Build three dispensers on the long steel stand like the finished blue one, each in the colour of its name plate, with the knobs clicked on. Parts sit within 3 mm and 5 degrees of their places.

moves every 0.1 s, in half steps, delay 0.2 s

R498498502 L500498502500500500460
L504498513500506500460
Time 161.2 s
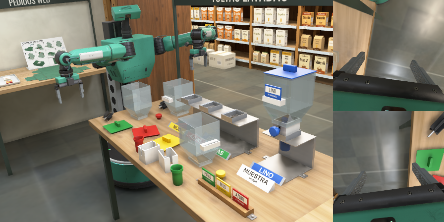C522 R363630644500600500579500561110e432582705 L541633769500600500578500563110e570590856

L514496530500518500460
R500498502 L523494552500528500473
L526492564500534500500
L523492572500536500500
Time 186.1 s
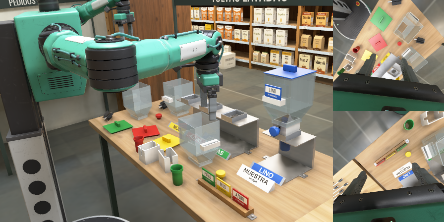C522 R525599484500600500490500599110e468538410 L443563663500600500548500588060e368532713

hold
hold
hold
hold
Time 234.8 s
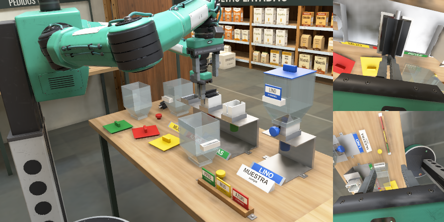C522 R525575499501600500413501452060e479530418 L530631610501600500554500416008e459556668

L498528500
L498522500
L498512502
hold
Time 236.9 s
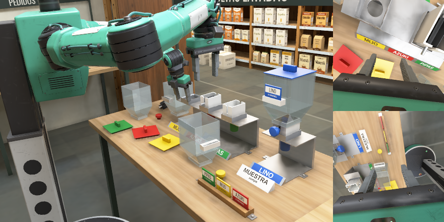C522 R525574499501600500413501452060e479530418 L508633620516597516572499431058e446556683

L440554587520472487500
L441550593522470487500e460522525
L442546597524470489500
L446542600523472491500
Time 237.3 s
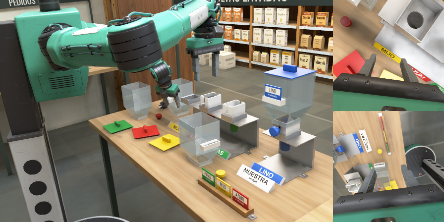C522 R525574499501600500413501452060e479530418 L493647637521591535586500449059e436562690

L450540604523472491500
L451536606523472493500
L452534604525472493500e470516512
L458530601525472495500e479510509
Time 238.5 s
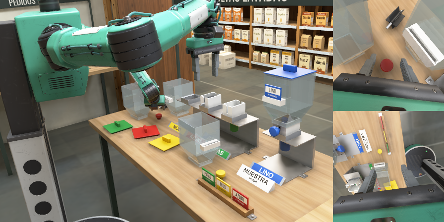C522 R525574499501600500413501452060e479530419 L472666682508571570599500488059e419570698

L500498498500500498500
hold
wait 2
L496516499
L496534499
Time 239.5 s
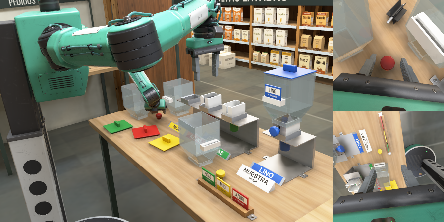C522 R525574499501600500413501452060e479530419 L472673682509570570599500488059e421573697

hold
L498502500
hold
hold
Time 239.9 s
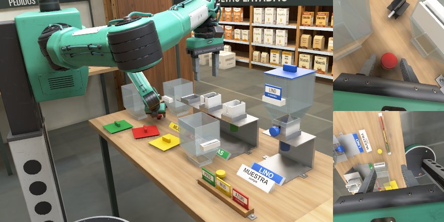C522 R525574499501600500413501452060e479530419 L472677682509570570599500488059e421577695

L498500500500500500460
L498498500500500500460
L498498500500500500460
L498498502500500500490
L498490498496496501490
L499474492492488501490
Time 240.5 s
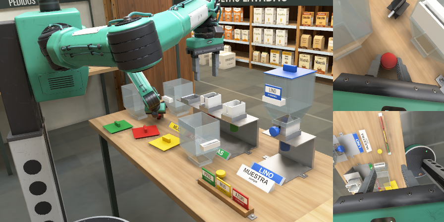C522 R525574499501600500413501452060e479530419 L472677682509571570599500487036e421577695

L500462482486480500500e503478506
L502462470482474500500
L505464464478470499500
L505470460478468499500
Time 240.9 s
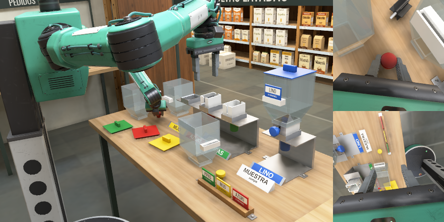C522 R525574500501600500413501452060e479530419 L472673680503574567600500495036e421574696

L508470459478466499500
L508472457478468497500
L508470457476468495500
L508472459479468493500
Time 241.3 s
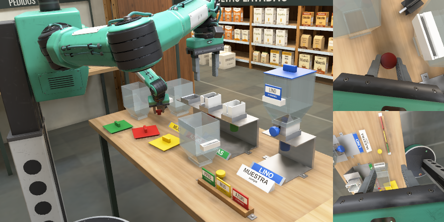C522 R525574499501600500413501452060e479530419 L473667672490584554598500518036e421572697

L510472457479468493500
L512474455479468491500
L514474455479468489500
L514474455479468489500
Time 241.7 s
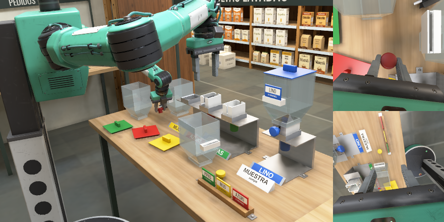C522 R525574499501600500413501452060e479530418 L476661663484591537592500540036e420572697

L514474455482468487500e500498502
L516476456482468485500
L518476456482468485500
L520476458484468486500
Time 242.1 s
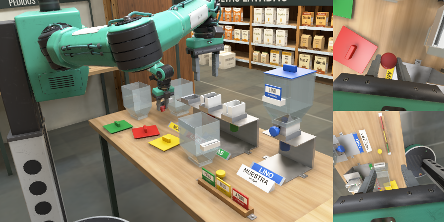C522 R525574499501600500413501452060e479530418 L479656654485597520580500560036e419572698

L522476457484468484500
L524478457486468482500
L524480457486468482500
L526480457487468480500
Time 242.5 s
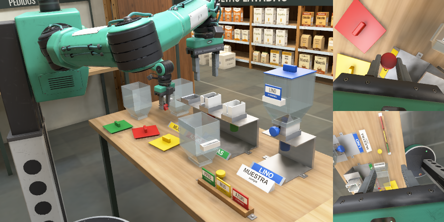C522 R525574499501600500413501452060e479530419 L484651644493600506564500577036e418573698

L528482459489468480500
L530484460491468481500
L532486460491468479500e510512489
L534488460491468477500
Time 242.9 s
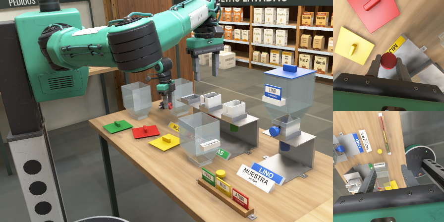C522 R525574499501600500413501452060e479530419 L490648636507600497544500590036e418575697

L535490462493468477500
L535492464495468479500
L535490466497468477500
L535490464497466477500
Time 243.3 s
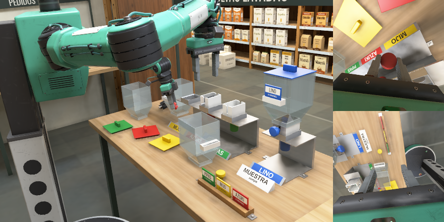C522 R525574499501600500413501452060e479530419 L497645628523597495522500597036e419579695

L535490464499466478500
L535490466499468478500
L533488468501468476500
L531486466503468476500
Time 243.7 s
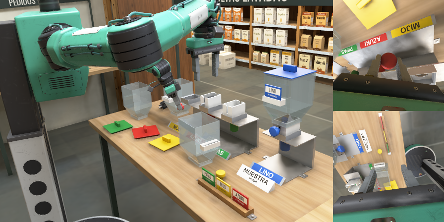C522 R525574499501600500413501452060e479530419 L505644620538592501499500600036e423585689

L531484466505468478500e539528453
L529484468505468478500e541524449
L529484468507468479500
L529484468509468479500
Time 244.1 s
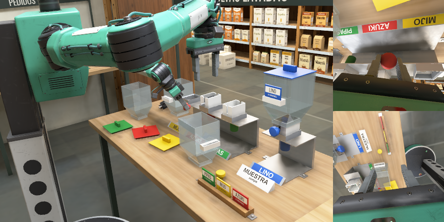C522 R525574499501600500413501452060e479530419 L512642613551585513476500597036e429591681

L528486472509468479500
L527492479509470481500
L520496487508478487500
hold
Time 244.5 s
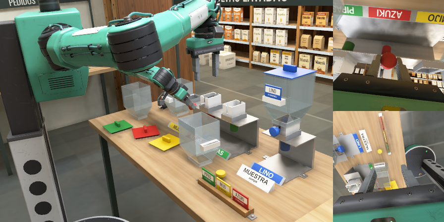C522 R525574499501600500413501452060e479530419 L519638607559575530454500589036e438597669

hold
L497498504
hold
L502498502
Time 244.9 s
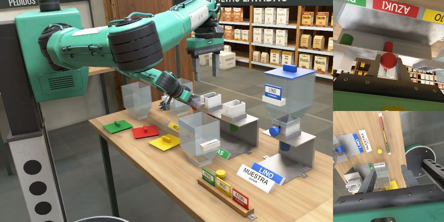C522 R525575499501600500413501452060e479530419 L522638605559570539446500584036e441599663

L509500507500500498500
L515500512
L518498515
L522498517e508488503
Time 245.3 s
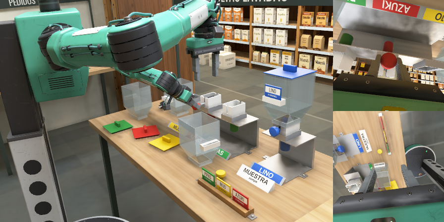C522 R525574499501600500413501452060e479530419 L523638605560570539446500584036e441599663

L524498517e510486503
L524500517
L522502517
L524502519
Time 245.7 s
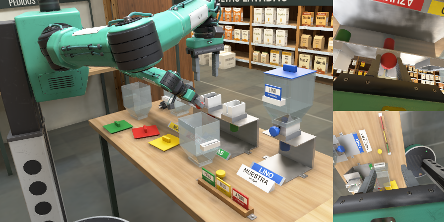C522 R525574499501600500413501452060e479530419 L528638608560570539446500584036e442597663

L529504522
R503502505500500500500 L529506522
R505502505
L520504519
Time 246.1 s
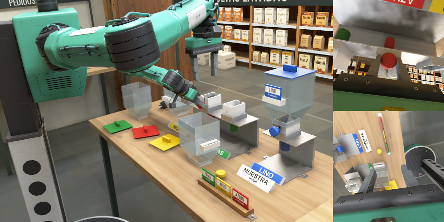C522 R524574499501600500413501452060e480530419 L529638609559571538446500584036e443596663

L507500509
L494498501
L483498494
L479498491
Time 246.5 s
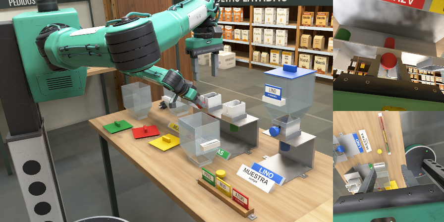C522 R525575499501600500413501452060e480530419 L529638609559571538446500584036e442597663

hold
L490496497
hold
hold
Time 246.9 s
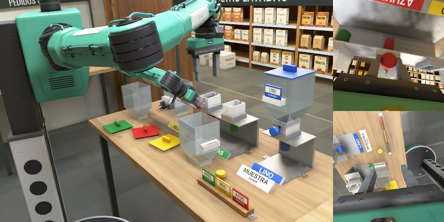C522 R526575499501600500413501452060e480530419 L527638608560570539446500584036e442598663

L498498502e504492501
L503500505
hold
L499498504500500498500
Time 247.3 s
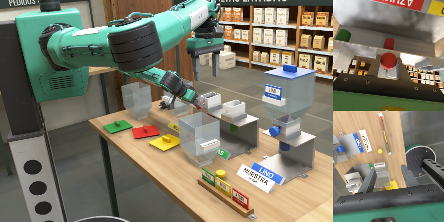C522 R525575499501600500413501452060e479530418 L527638608560570539446500584036e442597663

hold
hold
hold
hold
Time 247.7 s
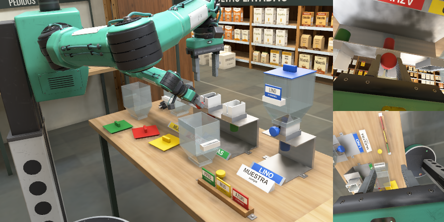C522 R525575499501600500413501452060e479530418 L527639608561570539446500584036e442597664

hold
hold
L497498504
hold
hold
hold
L498498502500500500519
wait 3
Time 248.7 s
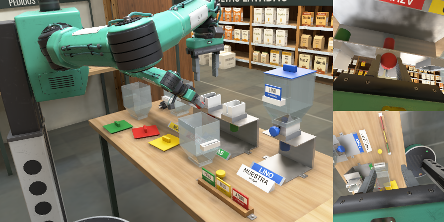C522 R525575499501600500413501452060e479530418 L527638609561570538446500584036e442597664

L490492497
L477480489
L468470482497502506500
L465466477492508515500
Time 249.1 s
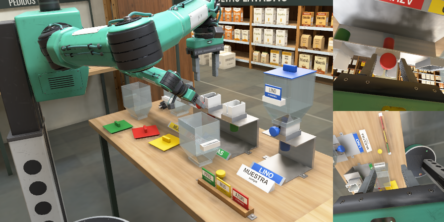C522 R525575499501600500413501452060e479530418 L527638609561570539446500584055e441597664

L474466480487512524500
L491464489484512528500e515474510
L509464495484512530505
L520468501486514530500
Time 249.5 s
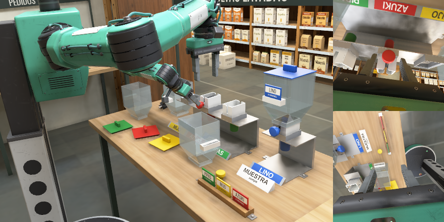C522 R525574499501600500413501452060e479530418 L521632604555577532450500587055e442595665

L526472503486516530500
L530474502486514530500
L530474500488514531500
L531474496490514531500
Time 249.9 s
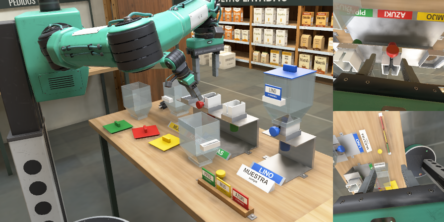C522 R525575499501600500413501452060e479530418 L524626604541589520458499591060e446589665

L529472494490514531500
L526470489490514531500
L524470489490514529500
L522474489493512525500
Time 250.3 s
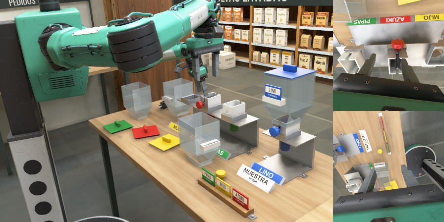C522 R525575499501600500413501452060e479530418 L532621603519598508468499595060e454583660

L515480494496508518500
hold
L498496502500500502500
hold
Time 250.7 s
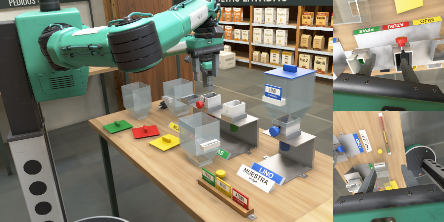C522 R525575499501600500413501452060e479530418 L537615601501600501476499597060e461577652

L498498502500500500500
hold
hold
B503499502
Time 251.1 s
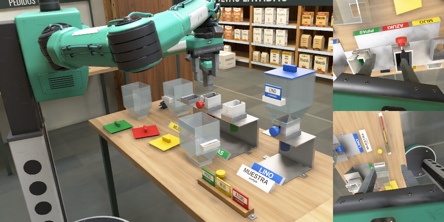C522 R525574499501600500413501452060e479530418 L537615601500600501477499597060e461577652

B511498510
B522496521
B534494531
B543492539
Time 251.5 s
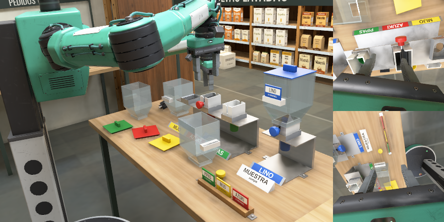C522 R526574500501600501413501451060e482530420 L537615602500600501476499597060e462577653

B549491545
B551490547
B550491547
B546492543
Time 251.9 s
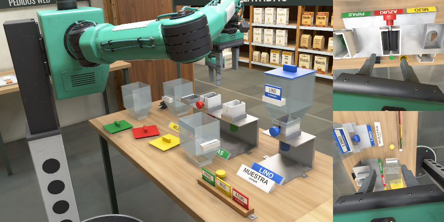C522 R549575519501600500419501442060e512530434 L548616621500600501466499594060e467577663

B538493536
B529494527
B517497517
hold
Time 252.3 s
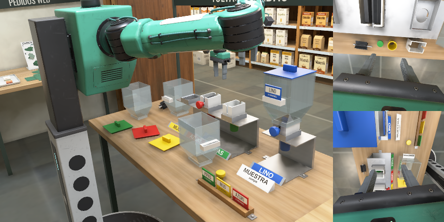C522 R570575544501600500427501432060e544530454 L557615645500600501454499589060e471577676

hold
hold
hold
hold
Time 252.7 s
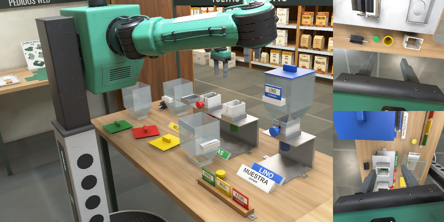C522 R574574549501600501429501430060e551530459 L558615650500600501452499588060e471577680

hold
hold
hold
hold
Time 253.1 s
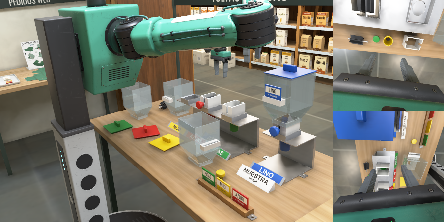C522 R574575549501600501429501430060e551530459 L558616650500600501452499588060e472577679

hold
L498524502500506500500
L500550500500514500500
L500576500500522500500
